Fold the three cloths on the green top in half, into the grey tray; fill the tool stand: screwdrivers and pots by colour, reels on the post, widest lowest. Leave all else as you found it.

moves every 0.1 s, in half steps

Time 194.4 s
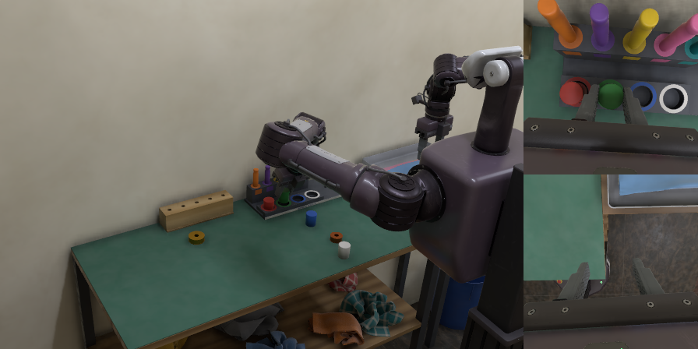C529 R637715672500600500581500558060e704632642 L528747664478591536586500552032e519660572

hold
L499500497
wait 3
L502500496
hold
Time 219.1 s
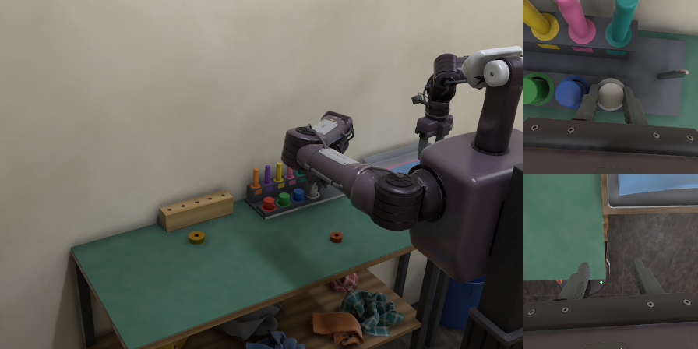C529 R637715672500600500581500558060e704632642 L551751678478591536585500552032e534670588

L499498497502500501500
hold
hold
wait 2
R496498498 L500488496
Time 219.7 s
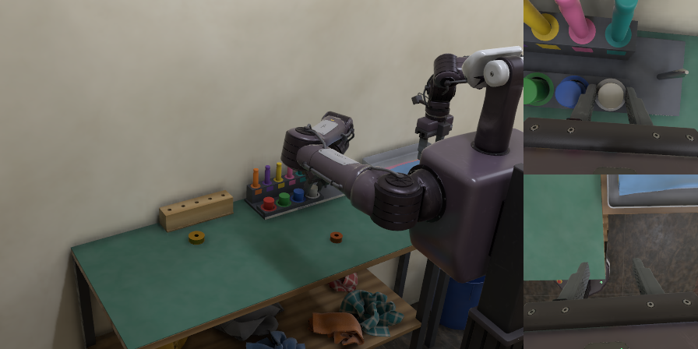C529 R637715672500600500581500558060e704632642 L551751678478590536585500552040e534670588

R496500500 L501476494
R495500502 L502464492
R492502502 L501456489498500499500
R485504506 L493452487
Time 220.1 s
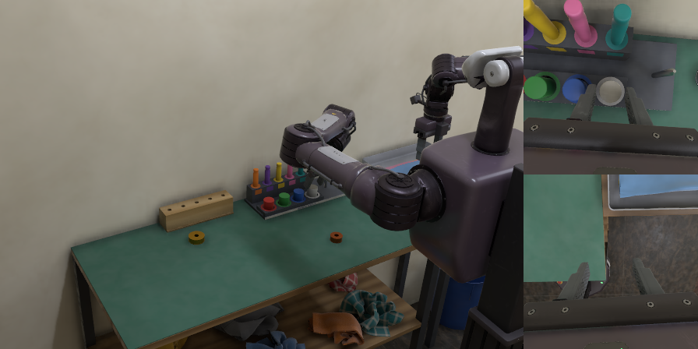C529 R636716673500600500581500558060e702632643 L551744677478591536585500552040e533667587

R480506512504500502503 L482458479500502500503
R472510519507500504500 L459472466500504500500
R465514522509500505500 L435488456500506500505e450492450
R459516525508500507500 L425498450500508500500e447492442
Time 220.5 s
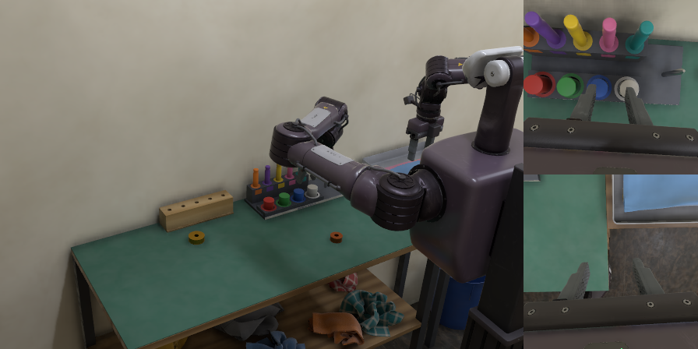C529 R630718678498600504581499558060e698633645 L543738670479591537587500550040e525663579

R458518527508500507505 L424498447500508500507
R461518529510500507500e468506512 L426498448500506500500
R461516526510500507500 L427498451500506500500
R462518527511500506500 L425500450500506500500
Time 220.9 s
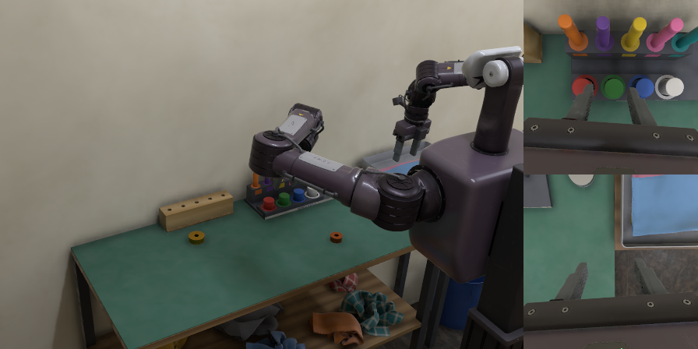C529 R621722684493599510581500558065e692634647 L526738659481591538589500545047e514663564

R461518529511500506500 L425500450500506500505
R460518528510500507500 L425500450500506500500
R462516527510500507504 L427500449500506500500
R462516527510500507500 L427498449500508500500e484496446
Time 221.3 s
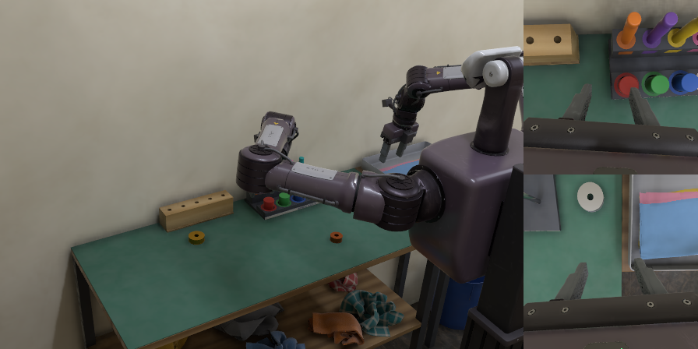C529 R613726690489598517581500558065e686637649 L511738649483591539591500541052e508664549

R461518529510500507505e471530516 L427498451500508500505
R463518530510500507500 L427498451500506500500
R463518530508500507507 L427500451500506500500
R461516529508500507500 L427498451500506500500
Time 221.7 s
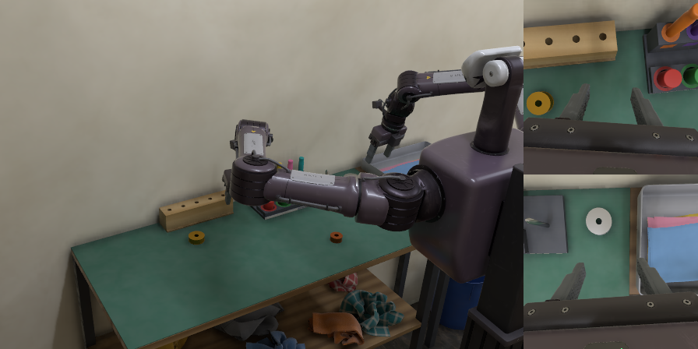C529 R603731698483596524582500558072e680643652 L492738637486591540594500535057e505664536

R462516527510498507500 L427498449500506500504
R464516528511498506500 L429498450500506500500
R464518528510500507500 L428498452499506502503
R464520528510500507500 L428502452499506502500
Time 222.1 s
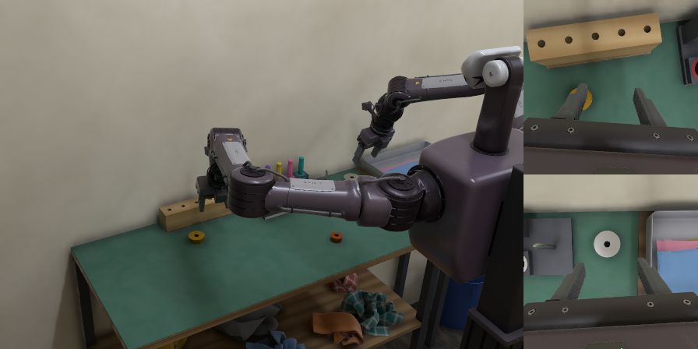C529 R593735705478593530581500559072e673647653 L475738626488591540595500530064e505665527

R468524526510500507503 L434506455500506500500
R475528521 L455516469500504500500
R487532516504500502500e472522501 L478526481
R495536509e477522501 L495532493
